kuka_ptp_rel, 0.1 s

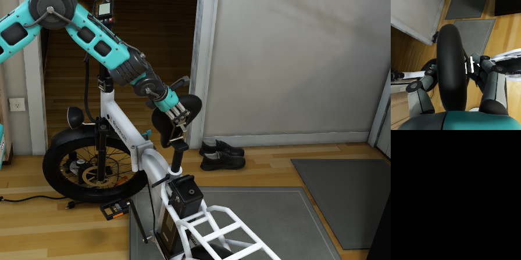R joints 6 45 96 -34 1 88, 663 106 978, 57 51 -65, 30 -86 -41, 55, tips 0 -37 121, 19 32 123, 0 33 123, -19 31 123. Camera 368 -1162 1612, 24 85 -48, 97 -22 9

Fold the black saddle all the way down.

PTP_REL {A1 1.17, A2 0.75, A3 -0.92, A4 -1.02, A5 0.60, A6 0.23}
GRIP(52.7)
SET_thumb({thumb_x 0.0, thumb_y -10.6, thumb_z 1.5})
SET_index({index_x 0.0, index_y 3.6, index_z 0.5})
SET_middle({middle_x 0.0, middle_y 5.5, middle_z 0.5})
SET_ring({ring_x 0.0, ring_y 6.4, ring_z 1.0})
